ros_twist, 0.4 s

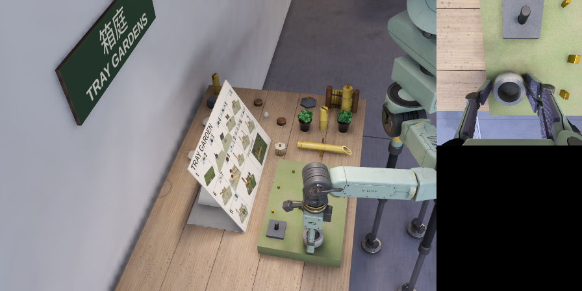R 675 238 914, 0 0 -100, -57 -82 0, 67. Base. Camera 1095 949 2091, -18 -70 -69, -94 33 -10

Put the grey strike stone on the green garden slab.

twist: {linear: {x: 0.000, y: 0.000, z: 0.019}, angular: {x: 0.00, y: 0.00, z: 0.00}}
gripper: {position: 0.070}
cmd_vel: {linear: {x: 0.000, y: 0.000}, angular: {z: 0.000}}
